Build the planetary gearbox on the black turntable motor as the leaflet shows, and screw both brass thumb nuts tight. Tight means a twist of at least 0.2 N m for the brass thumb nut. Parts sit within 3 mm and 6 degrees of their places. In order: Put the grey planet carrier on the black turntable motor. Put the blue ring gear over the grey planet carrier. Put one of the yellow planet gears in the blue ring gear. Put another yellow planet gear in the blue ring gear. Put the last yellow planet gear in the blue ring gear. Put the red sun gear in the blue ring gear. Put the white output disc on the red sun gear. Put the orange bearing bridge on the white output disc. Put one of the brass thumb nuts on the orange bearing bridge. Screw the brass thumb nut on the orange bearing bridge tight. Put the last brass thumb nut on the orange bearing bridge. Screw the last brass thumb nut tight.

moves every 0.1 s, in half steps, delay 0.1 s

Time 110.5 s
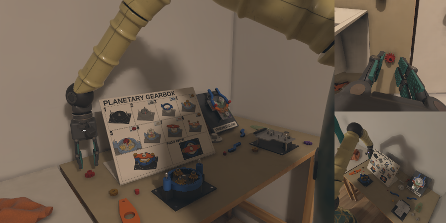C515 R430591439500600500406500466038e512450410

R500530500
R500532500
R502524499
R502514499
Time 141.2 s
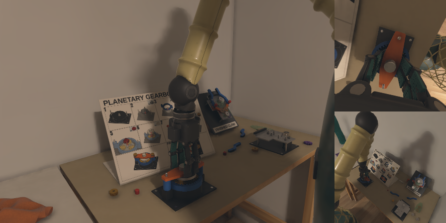C515 R513585413500600499561499421051e561418431

R497468499503500501489
R488450497503498501500
R472440495502494499500
R446452496499492498500
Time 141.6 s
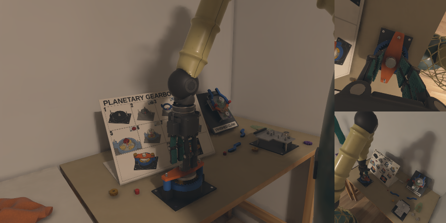C515 R511578413500600500562501421040e566414431

R421470495499488498500
R404490491500486500500e463534519
R398506489500484500500
R401524490500484500500
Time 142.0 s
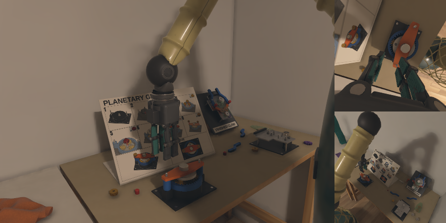C515 R495571412500600500568500427040e565418435

R404540491499484503500
R408550491499486503500
R413556493501486502500
R422558494501488502500
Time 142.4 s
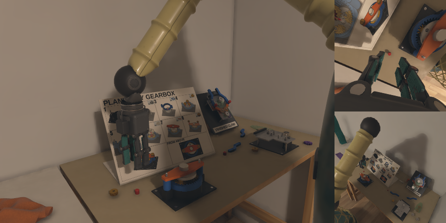C515 R472580410501600500577499436040e544433436

R433554493501490502500e441560501
R454540495501492502500e460546503
R472524497e477524497
R488510499499498503500e489508496
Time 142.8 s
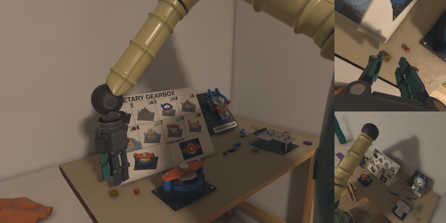C515 R459589409501600500581499442040e536443436

Re497500499
hold
hold
R500512500500500500493
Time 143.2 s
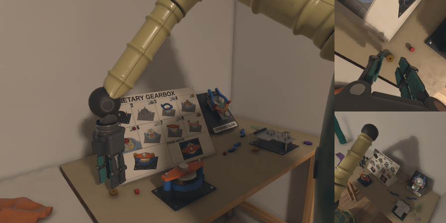C515 R458591409500600500582500442040e534444436

R500522500
R499534503
R501538502
R500530500
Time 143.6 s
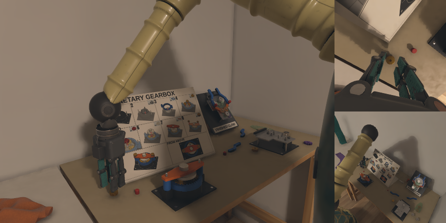C515 R458595409500600500582500442033e532446436

R499516498
hold
R500502500
R500500500500500500467
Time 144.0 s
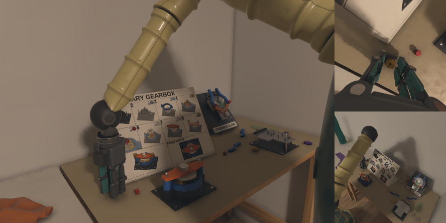C515 R458600409500600500582500442033e530449435

hold
hold
hold
hold
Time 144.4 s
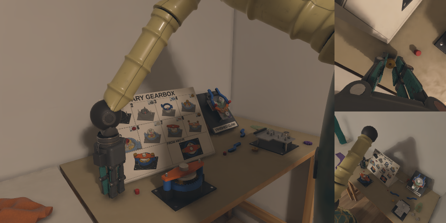C515 R458600409500600500582500442022e530449435

hold
R500486500e508494503
R502466499e520482504
R506440499502498499500e534466507
R514420498502492499500
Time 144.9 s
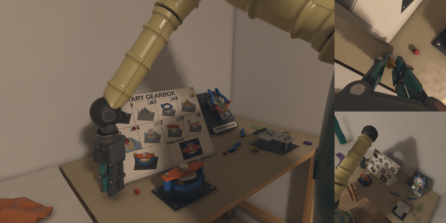C515 R458597409500600500582500442022e531447435

R532418494500480500500
R551428492500470500500
R560442492499466498500
R561454490499464498500
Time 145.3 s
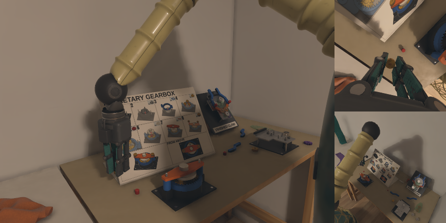C515 R465580408499600501589501454022e544436438

R561464490499464498500e561480527
R563470489499464498500e557486529
R564478491499464498500e554488526
R564486491501464497500e548492524
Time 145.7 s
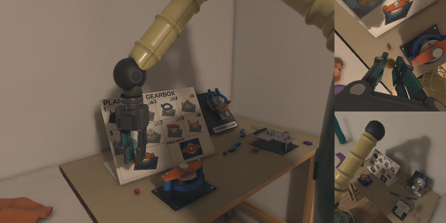C515 R479571406499600500598501480022e558430443

R563496489501464497500
R561504490500464500500
R556518492500468500500
R547530492499474498500
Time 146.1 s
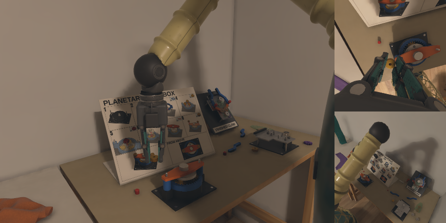C515 R493570404499600500600501508022e568429448

R526534495499484498500
R510528498
R502514499500498500500
hold
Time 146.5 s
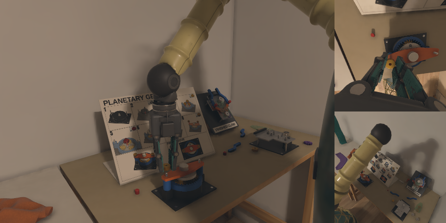C515 R499577403500600500598500521022e567431449

R500500500
R500500500
hold
R500500500
R500502500
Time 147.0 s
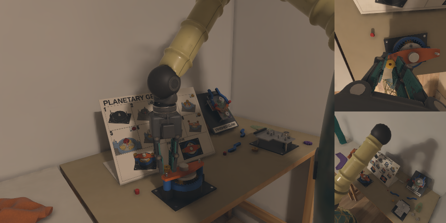C515 R499577403500600500598500522022e567431449

R500504500
R500506500e495506502
R499508498e493508503
R499510498e491506500
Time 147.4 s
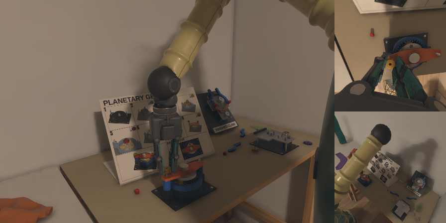C515 R499578403500600500598500522022e566432450

R500512500e491506500
R500508500e493504499
R499504498e497502499
Re498502501
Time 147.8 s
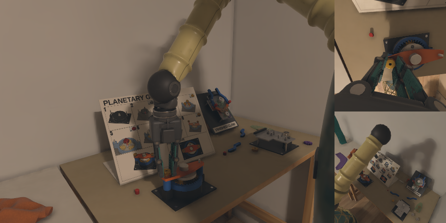C515 R499580403500600500598500522022e565433450

hold
hold
R500502500500542500500
R500502500500584500500e481470458
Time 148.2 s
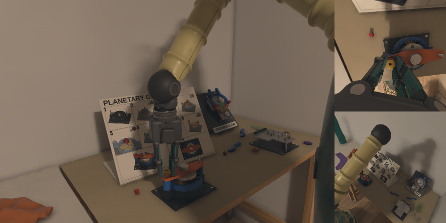C515 R499580403500600500598500518022e564433450

R499502498500598500500
R499502498501600502500e473460440
R499502498501600502500
R499502498500600500500
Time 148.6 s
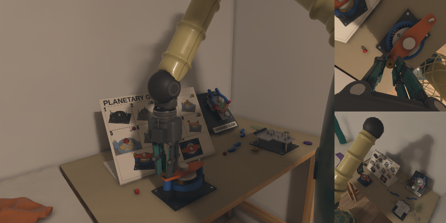C515 R499580403500600500579500438022e559423436

R499502498500600500500
R499502498500600500500
R499502498500600500500e466470425
R499502498500598500500
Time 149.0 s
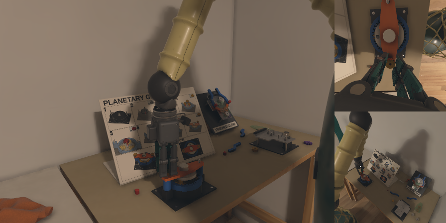C515 R499580403500600500523500403022e553417424

R499502498500598500500
R499502498500598500500
R499502498500598500500e474488433
R499502498500600500500
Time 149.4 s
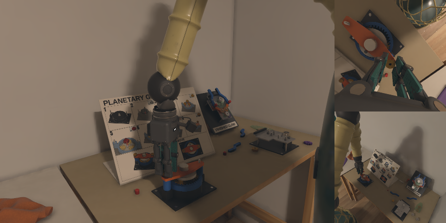C515 R499580403500600500450500413022e547412409

R499502498501600502500e476492443
R499502498501598502500
R499502498500598500500
R499502498500598500500
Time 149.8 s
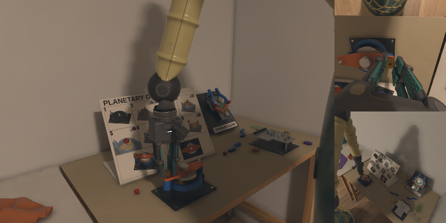C515 R499580403500600500402500481022e541410394

R499502498500598500500
R499502498500598500500
R499502498501600502500
R499502498501592502500
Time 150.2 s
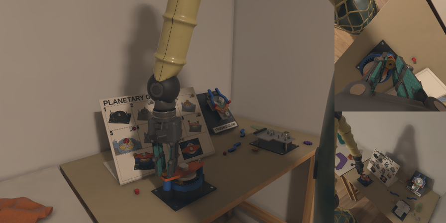C515 R499580403500600500416500555022e537410383

R499502498500556500500
R499502498500518500500
hold
hold
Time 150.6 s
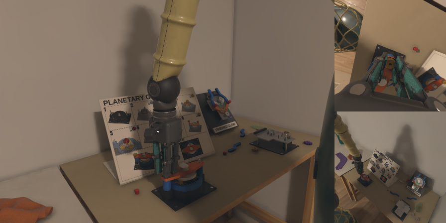C515 R499580403500600500432500574022e535410379

R500500500500500500500
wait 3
R500500500500500500514
R500500500500500500509
hold
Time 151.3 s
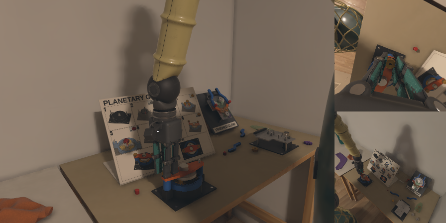C515 R499580403500600500433500574029e535410379

hold
R499500498500482500500
R499502498500440500500
R499502498500406500500
